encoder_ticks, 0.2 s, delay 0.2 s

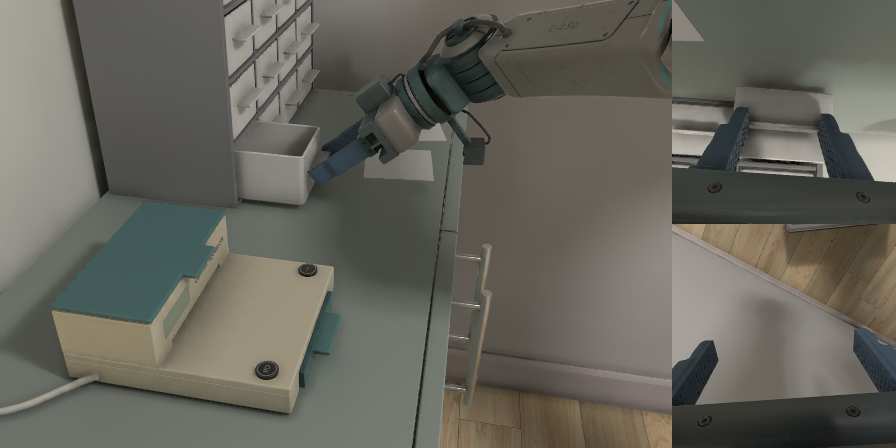R joints -10 0 124 0 -114 0, 359 -238 941, 0 0 -100, 0 100 0, 110. L joints -12 39 81 -13 -49 81, 440 685 847, 41 65 -64, -84 54 0, 55. Torso joints 930. Camera -207 929 1190, 79 -31 -53, -36 -93 1
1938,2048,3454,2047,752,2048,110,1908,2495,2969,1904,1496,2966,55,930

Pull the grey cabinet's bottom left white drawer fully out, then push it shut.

1938,2048,3453,2047,752,2048,110,1857,2476,3044,1872,1453,2994,45,930
